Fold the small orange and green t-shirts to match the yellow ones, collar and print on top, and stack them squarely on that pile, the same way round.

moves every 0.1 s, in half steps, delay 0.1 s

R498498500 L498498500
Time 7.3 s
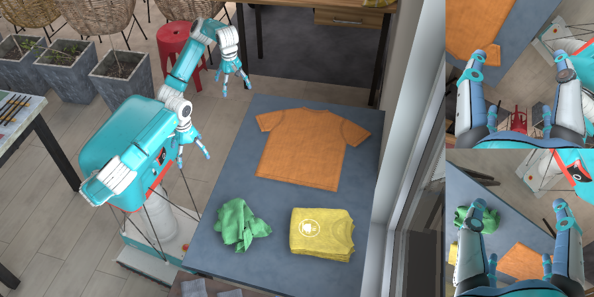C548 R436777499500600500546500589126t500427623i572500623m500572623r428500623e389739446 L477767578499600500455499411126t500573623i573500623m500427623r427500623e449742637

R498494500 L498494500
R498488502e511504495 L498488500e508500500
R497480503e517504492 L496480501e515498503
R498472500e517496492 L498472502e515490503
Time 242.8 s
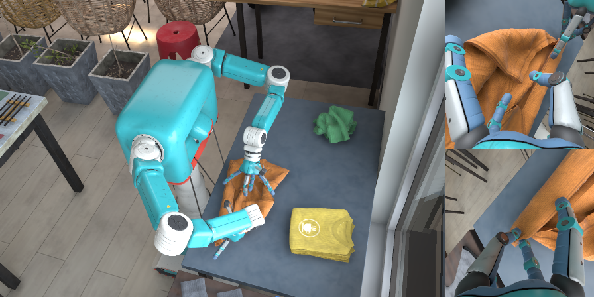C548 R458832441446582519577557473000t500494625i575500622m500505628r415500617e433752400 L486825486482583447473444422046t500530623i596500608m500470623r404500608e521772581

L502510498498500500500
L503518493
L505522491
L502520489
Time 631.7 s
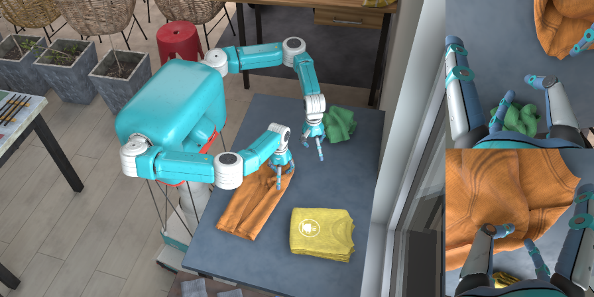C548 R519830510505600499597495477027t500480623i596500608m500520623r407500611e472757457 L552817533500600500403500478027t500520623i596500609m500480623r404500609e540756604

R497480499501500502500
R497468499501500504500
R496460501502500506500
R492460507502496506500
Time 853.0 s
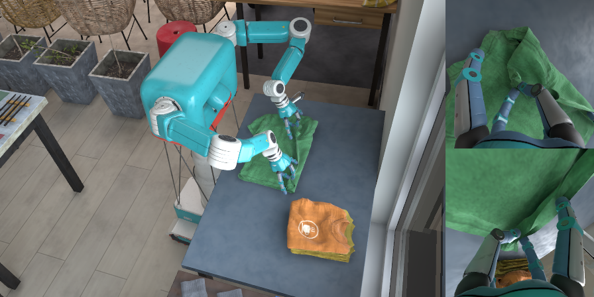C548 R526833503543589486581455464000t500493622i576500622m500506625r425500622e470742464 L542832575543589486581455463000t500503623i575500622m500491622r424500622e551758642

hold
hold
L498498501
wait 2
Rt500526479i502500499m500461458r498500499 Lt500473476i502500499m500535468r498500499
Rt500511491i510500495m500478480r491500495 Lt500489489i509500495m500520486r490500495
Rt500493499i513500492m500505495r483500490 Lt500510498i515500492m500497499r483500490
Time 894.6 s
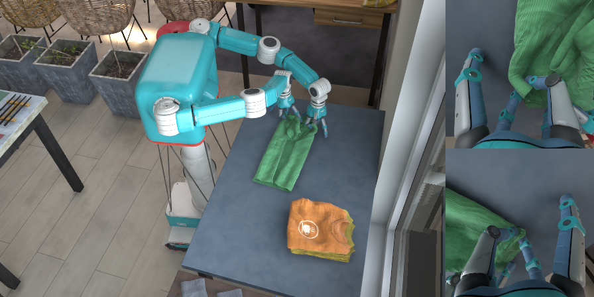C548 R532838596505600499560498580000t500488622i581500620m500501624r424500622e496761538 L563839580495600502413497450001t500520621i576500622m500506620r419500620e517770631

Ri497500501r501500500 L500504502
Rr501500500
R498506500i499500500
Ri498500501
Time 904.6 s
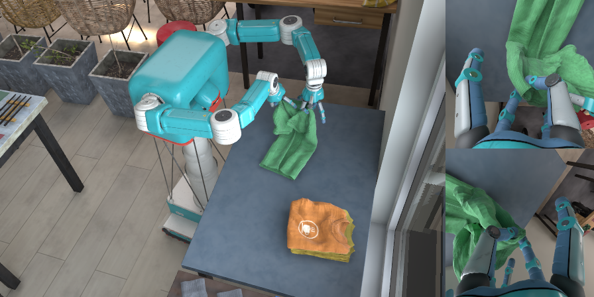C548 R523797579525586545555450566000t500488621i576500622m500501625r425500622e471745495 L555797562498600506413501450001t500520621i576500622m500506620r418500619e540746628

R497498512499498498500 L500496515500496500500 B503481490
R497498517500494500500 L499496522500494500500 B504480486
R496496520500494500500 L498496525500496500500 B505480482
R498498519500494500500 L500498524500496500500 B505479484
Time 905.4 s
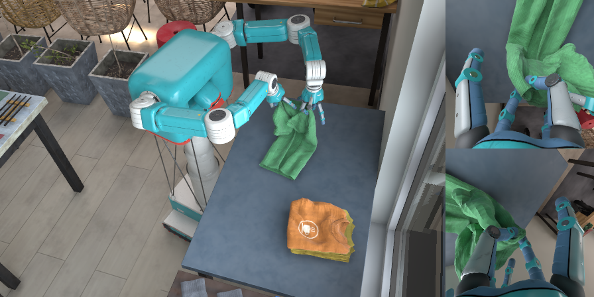C548 R523797578526586544557450565000t500488621i576500622m500501625r425500622e466746496 L555797560498600506412502452001t500520621i576500622m500506620r418500619e548746628

R496498525500494500500 L501498534500492500500 B506475477
R498498524500492500500 L502498534500492500500 B506474484
R497498533500490500500e511500521 L502498541500492500500 B506473485
R495496529500492500500e510498520 L500496538500492500500 B506472486
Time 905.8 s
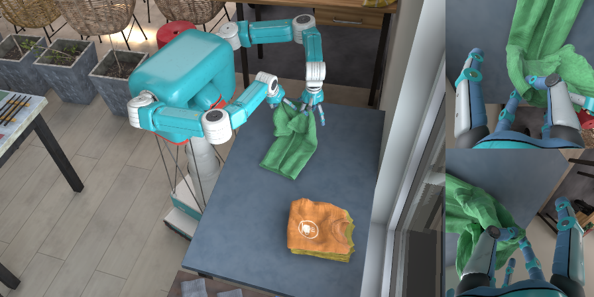C548 R523797576526586544557450565000t500488621i576500622m500501625r425500622e463747498 L555797559498600506412502452001t500520621i576500622m500506620r417500619e553746627

R495498522500494500500e510500515 L501496531500494500500 B505472490
R498498518500496500500e508504512 L501498526501494502500 B505471492
R497496517500496500500e506502508 L499496520 B505471491
R497496507 L500496510500498500500
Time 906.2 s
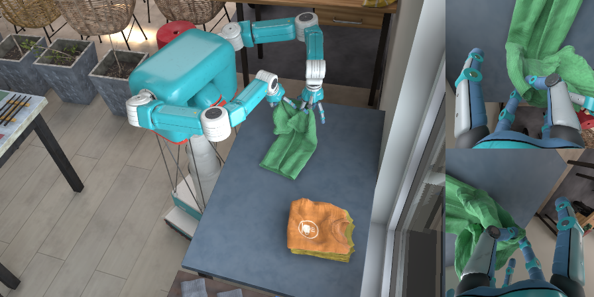C548 R523797578525586544556450566000t500488621i576500622m500501625r425500622e463746500 L555797561498600506413501451001t500520621i576500622m500506620r417500619e557745629

R498498508499498498500 L501496512500498500500
R500498510499498498500 L501498512500498500500
R501498504500498500500 L500498507
R498496501
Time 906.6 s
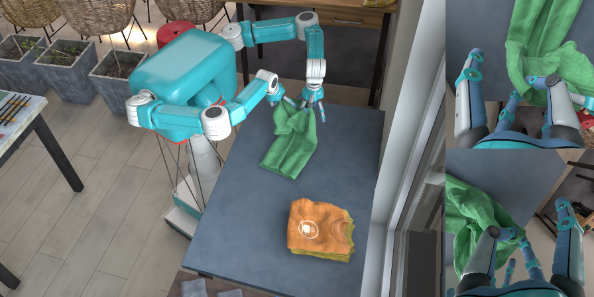C548 R523797579525586544555450567000t500488621i576500622m500501625r425500622e463746501 L555797562498600506413501450001t500520621i576500622m500506620r417500619e557745631

hold
L499496503
hold
hold
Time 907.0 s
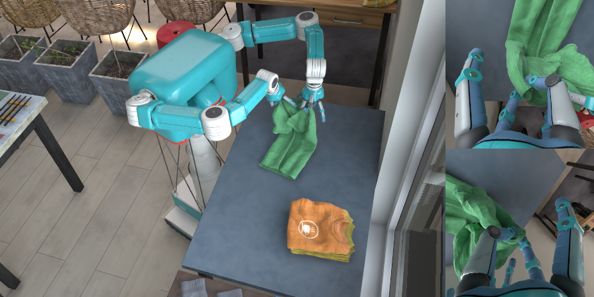C548 R523797580525586544555450567000t500488621i576500622m500501625r425500622e463747501 L555797563498600506413501450001t500520621i576500622m500506620r417500619e557745631

hold
B500500500
E501500
E512497
R499498506 L502496506 E535492
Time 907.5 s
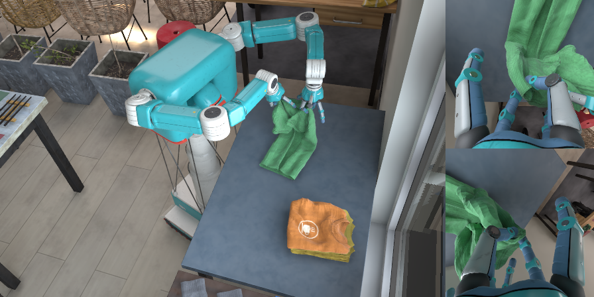C548 R522797579525586544556450566000t500488621i576500622m500501625r425500622e462746501 L554797562498600506413501451001t500520621i576500622m500506620r417500619e557745631

R502500506500498500500 L505500507500498500500 E558486
R498496504 L496496505 E567484
R496494500500500500500 L495494498 E553487
R498498496500502500500 L498498495500502500500
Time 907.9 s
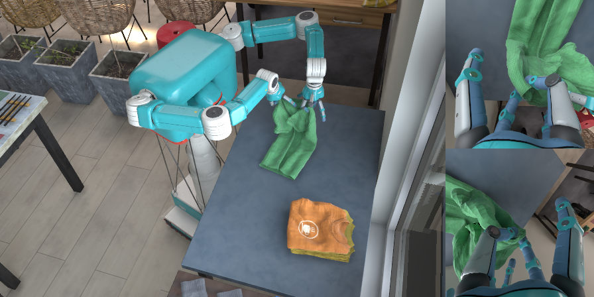C548 R523797580524586545554450567000t500488621i576500622m500501625r425500622e463747502 L555797564498600506414501449001t500520621i576500622m500506620r417500619e557745632

R500500496
L498498501
hold
R499496503
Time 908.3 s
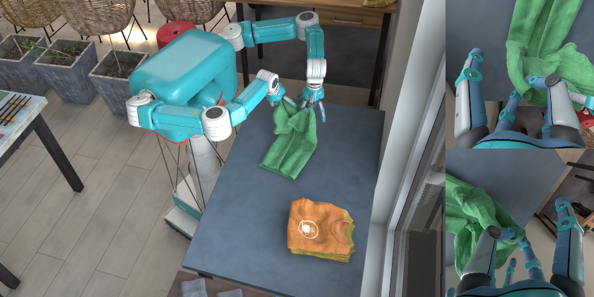C548 R523797579525586544555450567000t500488621i576500622m500501625r425500622e463747501 L555797563498600506414501450001t500520621i576500622m500506620r417500619e557745631

hold
hold
hold
hold
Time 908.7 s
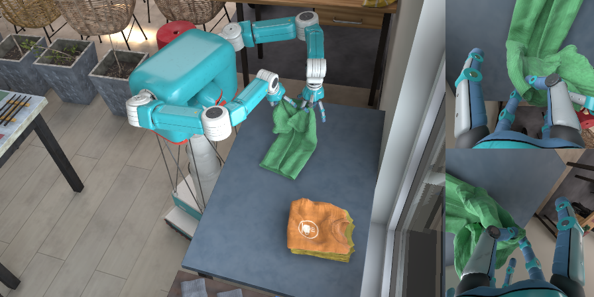C548 R523797580525586544555450567000t500488621i576500622m500501625r425500622e463747501 L555797563498600506414501450001t500520621i576500622m500506620r417500619e557745631

hold
hold
hold
hold
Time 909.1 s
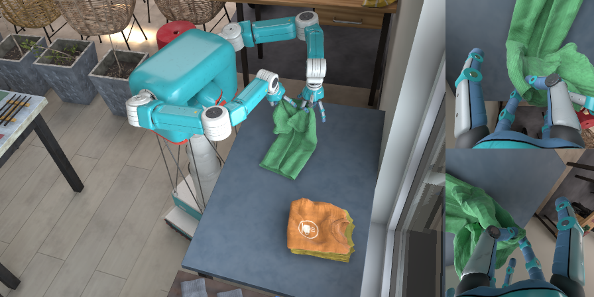C548 R523797580525586544555450567000t500488621i576500622m500501625r425500622e463747501 L555797563498600506414501450001t500520621i576500622m500506620r417500619e557745631

hold
hold
hold
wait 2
R499494496 L499496496501500497500
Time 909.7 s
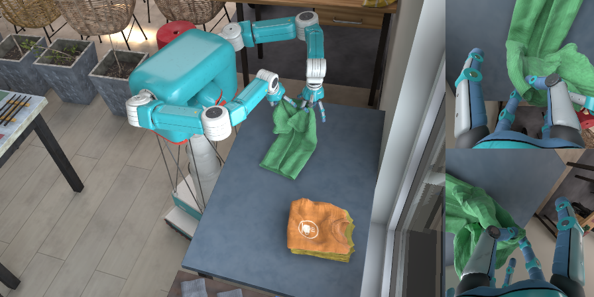C548 R523797580525586544555450567000t500488621i576500622m500501625r425500622e463747501 L555797563498600506414501450001t500520621i576500622m500506620r417500619e557745631

R501492489502502499500 L501498489505500494500
R503488482503502497500 L500500481506500492500
R503486476505502496500 L501502477509500489500
R504486472505502496500 L500502475510500486500
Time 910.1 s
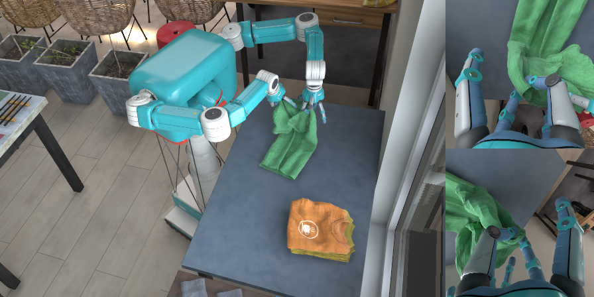C548 R524796577526585545555449566000t500488621i576500622m500501625r425500622e463747499 L556797560501600509414505450001t500520621i576500622m500506620r417500619e557745628

R500490468505504496500 L497502471510500484500
R494494468505502496500 L497504471510500486500
R492496469505502496500 L495504472509502489500
R490498468505500496500 L493504473510502491500
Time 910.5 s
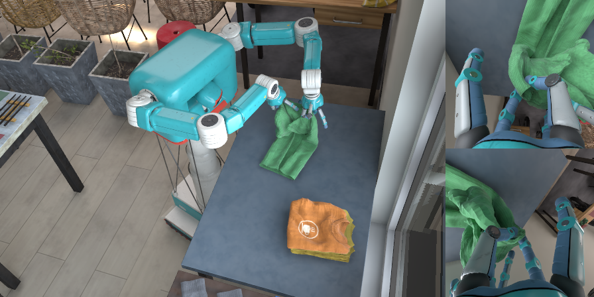C548 R524794571529583548555445563000t500488621i576500622m500501625r425500622e459748493 L556798555511598517415518451001t500520621i576500622m500506621r417500619e555744617

R490498468505500496500 L492504473510500493500
R487502464505500496500 L491504471508500493500
R487502464505500496500 L491506471508500493500
R487504464507500496500e472510465 L492506473508500493500
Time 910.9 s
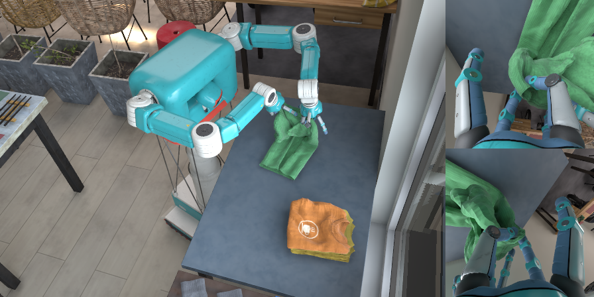C548 R522794563531580551553441560000t500488621i576500622m500501625r425500622e454751485 L555800549516596524416526453001t500520620i576500622m500506621r417500619e551745608

R487506466507500496500e473512467 L492506475508500493500e478494459
R489506472t500527479 L492504482506500494500e480486469
R492504482502500499500 L494502489505500496500e485488480
R495500491 L496498495
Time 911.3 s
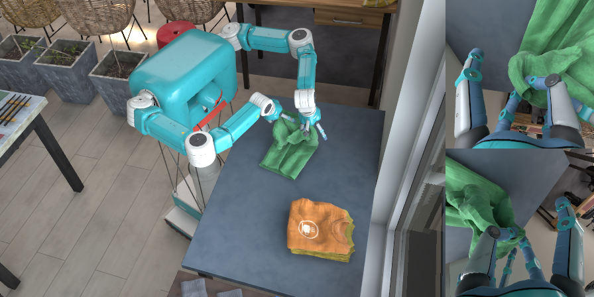C548 R520796556533577554552437558000t500488621i576500622m500501625r425500622e449753479 L554802543521593530417533454001t500520620i576500622m500505621r417500619e547744599

hold
hold
hold
hold
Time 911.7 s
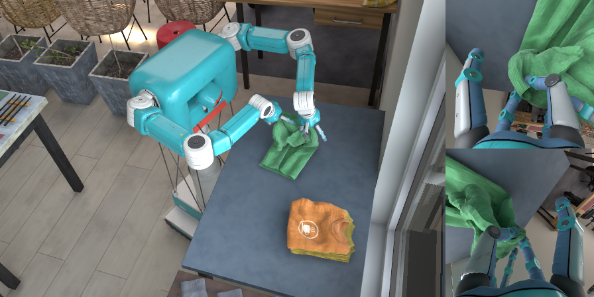C548 R519796555533577555552437557000t500488621i576500622m500501625r425500622e448754478 L553802542521593531417534455001t500520620i576500622m500505621r417500619e545743597

hold
hold
hold
hold
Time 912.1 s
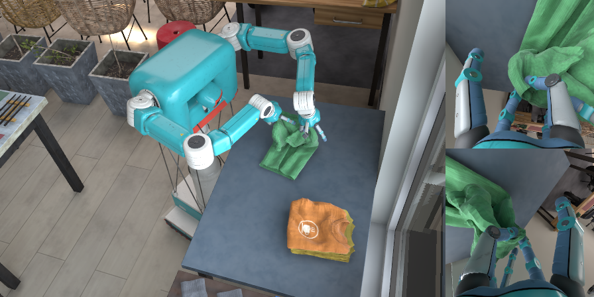C548 R519796555533577555552437557000t500488621i576500622m500501625r425500622e448754478 L553802542521593531417534455001t500520620i576500622m500505621r417500619e546743597

hold
hold
hold
hold
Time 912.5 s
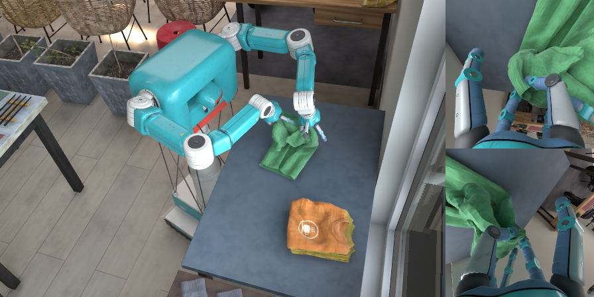C548 R519796555533577555552437557000t500488621i576500622m500501625r425500622e448754478 L553802542521593531417534455001t500520620i576500622m500505621r417500619e546743597

R505496503 L505498503
R513498502 L511498503
R520500504 L520498502
R524502503 L521496502
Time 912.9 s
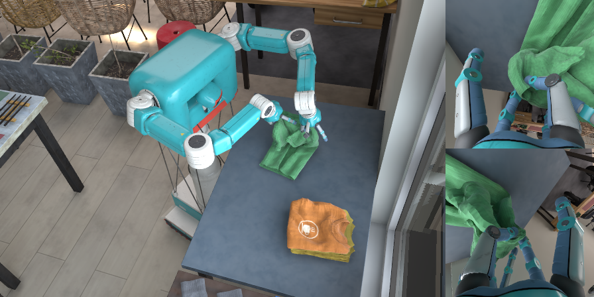C548 R520796555533577555552437557000t500488621i576500622m500501625r425500622e449754478 L555802543521593531417534455001t500520620i576500622m500505621r417500619e546743598

R521504502501500497500 L521498502
R517508501 L519500500
R511518496 L512504498501500497500
R505528494501500497500 L503508497503500497500
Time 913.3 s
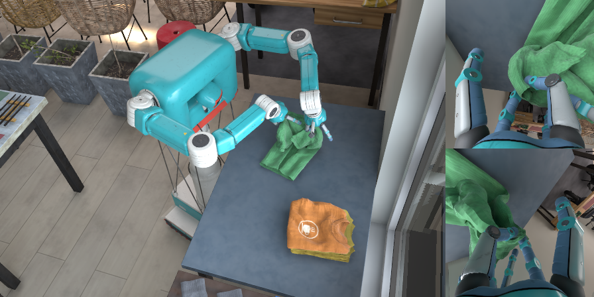C548 R525798555534576555551436557000t500488621i576500622m500501625r425500622e451756481 L559802543521593531417534455001t500520620i576500622m500505621r417500619e546744598

R495526491503500497500 L496512495503500497500
R490518488 L491512492503500497500
R483512486504502499500 L484510488505500496500
R474508485503500497500 L475508487507500496500
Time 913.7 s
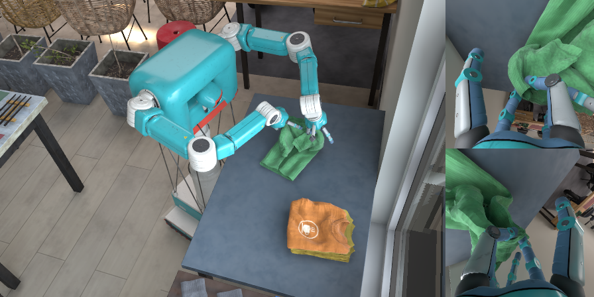C548 R525804553535575556550434556000t500488621i576500622m500501625r425500622e450761480 L560805541523592533418536455001t500520620i576500622m500505621r417500619e544745595

R466506479503500497500 L470506484507500496500
R464504480503500497500 L468508485505500496500
R467506483504500499500 L469510487505500496500
R470510484504500499500e472506477 L471510488505500496500
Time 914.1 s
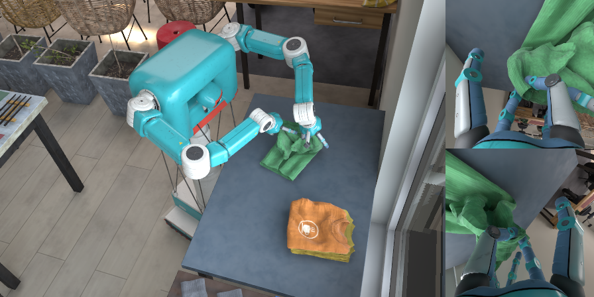C548 R519806549537573558549432554000t500488621i576500622m500501625r425500622e443763474 L554807538525589537419541457001t500520620i576500622m500505621r417500619e540747589

R472512486506500498500 L473512488506500494500
R474516485505500496500 L475514489506500494500
R477518486505500496500 L475516489507500496500e473504473
R479520488503500497500 L480518490507500496500e471502474
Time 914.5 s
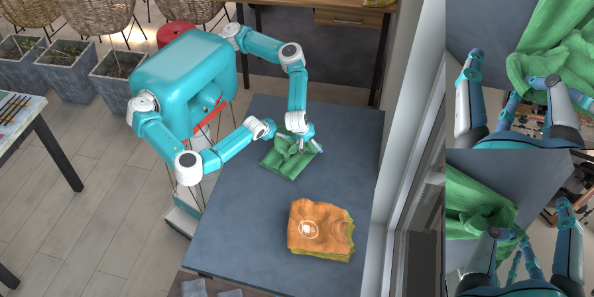C548 R513809546538570561548429552000t500488621i576500622m500501625r425500622e437766469 L548810535529586541421546459001t500519620i576500622m500505621r417500619e536749584

R482518489503500497500 L482516491505500496500
R483516493504500499500 L484514495503500497500
R488512495 L489510497503500497500
R493506498502500499500 L493506498
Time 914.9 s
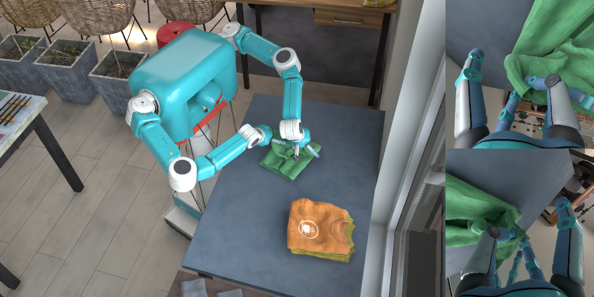C548 R509813543539567563547427549000t500488621i576500622m500501625r425500622e432770467 L545814533531584545422549461001t500519620i576500622m500505621r417500619e531751579

R496502499 L496502499
hold
L498496501
hold
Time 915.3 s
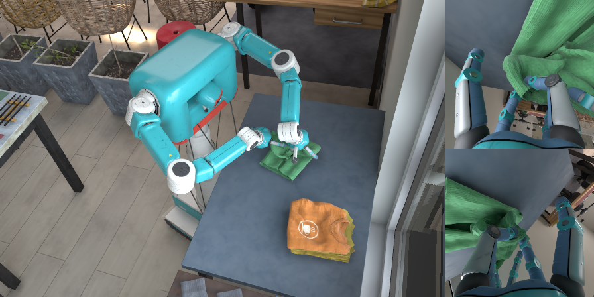C548 R509815543539567563547426549000t500488621i576500622m500501625r425500622e431771466 L544816533531583546423550462001t500519620i576500622m500505621r417500619e529752578

hold
hold
hold
hold
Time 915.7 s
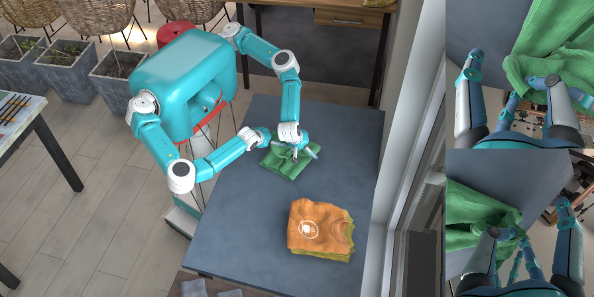C548 R509814543539567563547426549000t500488621i576500622m500501625r425500622e431771466 L544816533531583546423550462001t500519620i576500622m500505621r417500619e529752578

hold
hold
R497502499500502500500 L497500499
R495506497502508499500 L494504494
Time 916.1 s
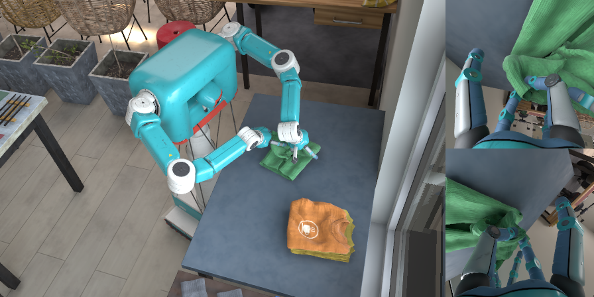C548 R509814543539567563547426549000t500488621i576500622m500501625r425500622e431771466 L544816533531583546423550462001t500519620i576500622m500505621r417500619e529752578

R494512494503512501500 L491510490500498500500
R493516492503516501500 L489514487
R493518490503518501500 L491516486500496500500
R493520490503516501500 L491516486498496501500
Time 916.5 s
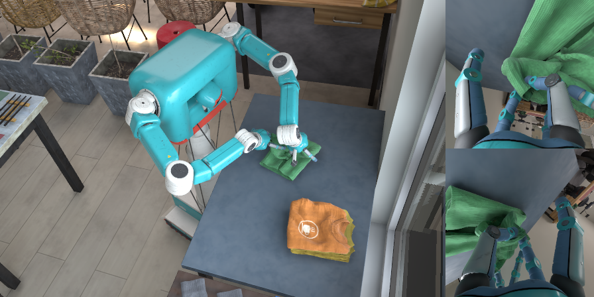C548 R508817542544566561551426544000t500488621i576500622m500501625r425500622e429772465 L542818530531583546423550461001t500519620i576500622m500505621r417500619e526754576

R493520492503512501500 L489516485
R494520494503508501500 L489518485496500501500
R493522490502504499500 L491518486496500501500
R494522489501502497500 L492518488496500501500
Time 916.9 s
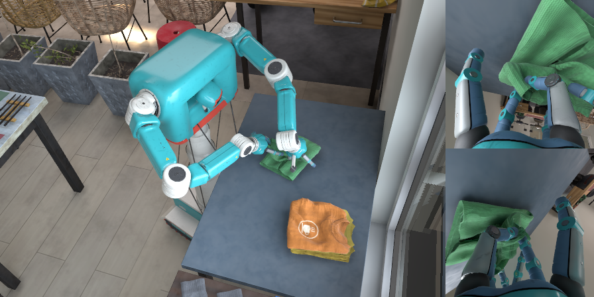C548 R507822539549565558556426537000t500488621i576500622m500501625r425500622e425775464 L541822527529584546423549459001t500519620i576500622m500505621r417500619e522758572

R497518490e493508498 L493516490496500501500
R498512494e497502499 L496510493
R499504498500500500500 L497504497
R498500501
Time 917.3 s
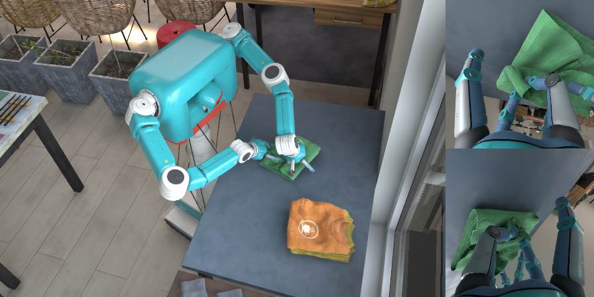C548 R506826537550564558555425536000t500488621i576500622m500501625r425500622e424777464 L540826525529585544423548458001t500519620i576500622m500505621r417500619e519761571

hold
hold
L500496500
hold
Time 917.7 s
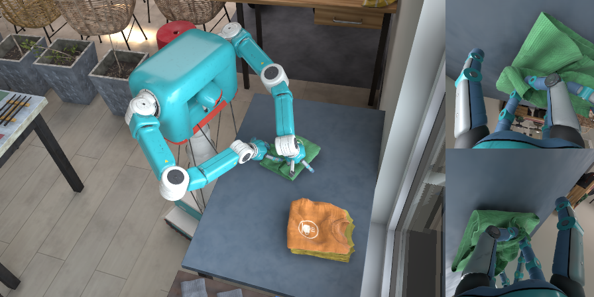C548 R506827537550564558555425536000t500488621i576500622m500501625r425500622e423777464 L539827524529585544423548458001t500519620i576500622m500505621r417500619e518762571

hold
hold
hold
R496496499t500524482i502500499m500462459r498500499 L497496499499500503500t500477486i502500499m500530467r497500498
R491494499t500513492i510500495m500481481r491500496 L498496494497500503500t500487494i510500495m500511487r496500497
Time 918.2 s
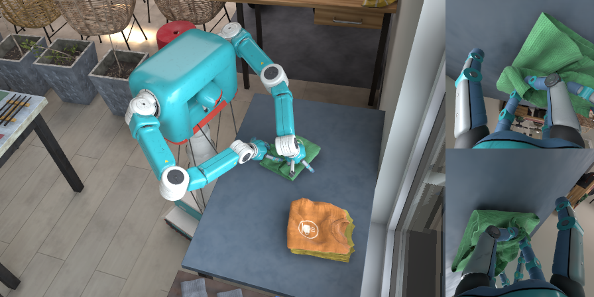C548 R506827537550564558555425536000t500488621i576500622m500501625r425500622e423777464 L539826524529585544423547458001t500519620i576500622m500505621r417500619e518762571

R489492497502500499500t500498500i515500491m500508496r484500491 L498496492495500504500t500499501i512500494m500482500r491500494
R487492498t500492503i514500491m500518499r485500491 L496496489495500504500t500505503i514500491m500472502
R486494494501500502500t500489504i510500493m500519499r489500492 L496496487494498506500t500508504i510500493m500470502
R484496490497502503500t500491503i508500493r492500493 L491498484490498507500i505500496m500479502
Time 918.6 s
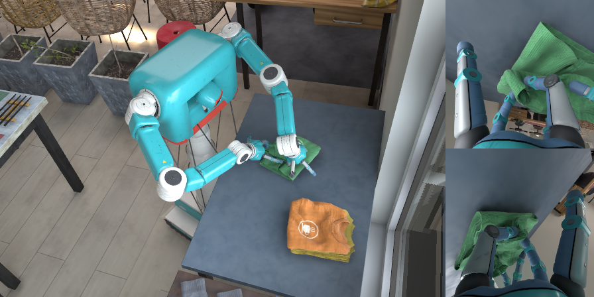C548 R504826537550564559555424535013t500485622i589500614m500511622r410500614e422777463 L539826522526588541421543456019t500521622i589500615m500488621r411500615e517762570

R485498486t500497501m500507501 L488500483486500509500t500502500i504500496m500492501
R483500485497500503500m500501501 L486502483484500509500i504500497m500499501r497500497
R483500480497498503500t500501499i502500498r499500500 L486502483484500509500t500499500i505500496m500502501r497500497
R484498482497498503500i502500498 L482502483486500509500r496500497
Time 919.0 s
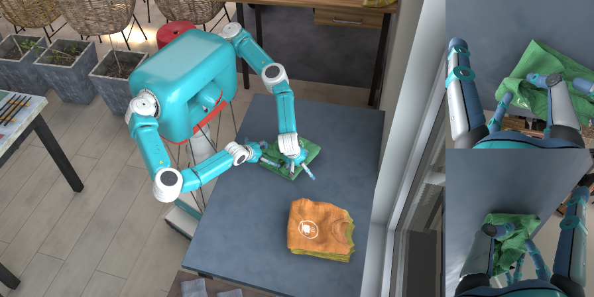C548 R500826533549566557557427537028t500479624i593500612m500521623r404500608e419775461 L537827518520593532419533452036t500524623i594500611m500475623r410500614e519761571

R483498480495500504500i502500498r499500500 L482502483487500511500
R483498480495500504500 L481502481485500511500r497500498
R483498478495500504500i504500496 L481500481484500509500r497500497
R481496479492500507500 L481498479486500509500r496500497
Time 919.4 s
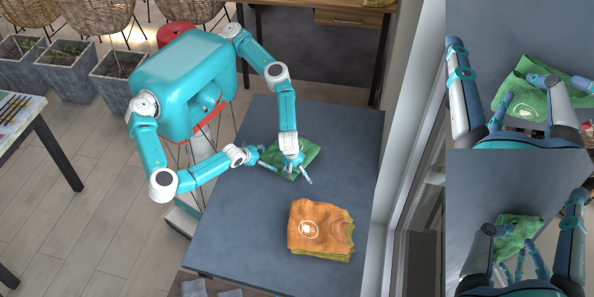C548 R497826528547569555559429539027t500480623i592500613m500520623r404500609e415773459 L533828513513597521417522449034t500524624i596500609m500476623r407500612e521761572

R478494478490500507500 L480496477486500509500
R478492478490500507500 L479496475486500509500
R479492479492500507500 L481496479484500509500
R482492483492500507500 L484496484486500509500
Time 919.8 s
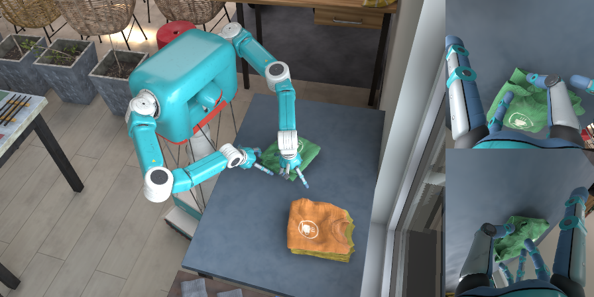C548 R493826523543575550563435544027t500480623i592500612m500520623r404500609e412769458 L529828508506599511416511447034t500524624i596500609m500476623r404500609e522761573

R487490492490500507500 L491494492490500507500
R489488497488500510500 L494490495
R490484501488500510500 L497484499
R492480501490500509500 L496478499
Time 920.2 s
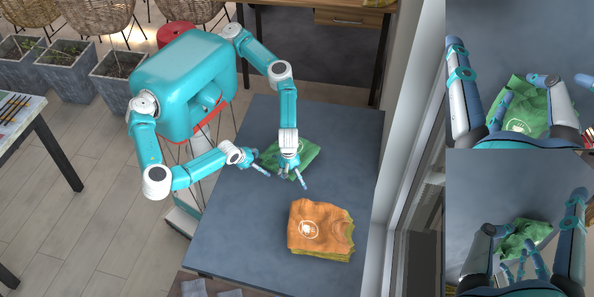C548 R490824521538581544567443548027t500480623i592500612m500520623r404500609e412765457 L527827506502600505416504447034t500524624i596500609m500476623r404500609e524761574

R492476501490500507500 L497472499
R492472502490500507500e518466505 L497468499
R492472502490500507500 L498466501
R494474502492500509500 L498464501
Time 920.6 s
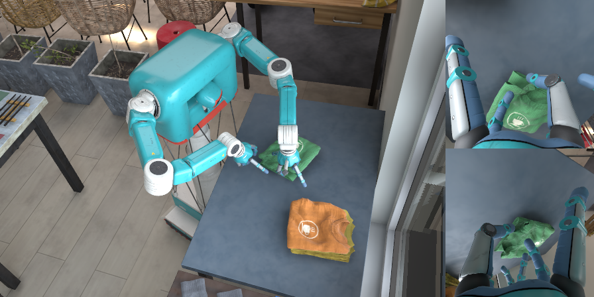C548 R488819521533587538570451552027t500480623i592500612m500520623r404500609e415758457 L527822505502600505416504447034t500524624i596500609m500476623r404500609e524758574

R495476504494500506500 L498468501
R497478503493500504500 L498474501
R499482503495500504500 L499478503
R499486503497500503500 L501482502
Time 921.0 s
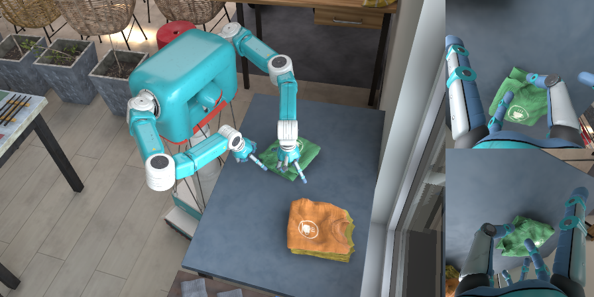C548 R488815521529590533572457554027t500480623i592500612m500520623r404500609e418753458 L527816505502600505416504447034t500524624i596500609m500476623r404500609e525755574

R498492501
hold
L498496501
hold
